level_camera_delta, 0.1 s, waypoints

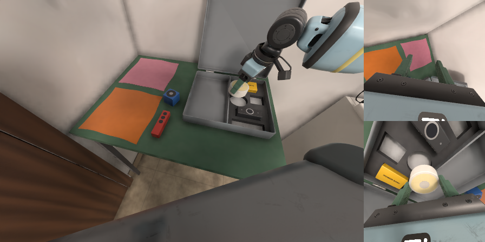R 229 326 403, -15 98 16, -74 0 -67, 70. L -245 19 466, -7 78 62, 67 -42 61, 59. Base. Camera 417, 0 81 58, 100 0 0

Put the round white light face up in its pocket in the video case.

R520525489499495499494 L500500500499500500500 B500500500
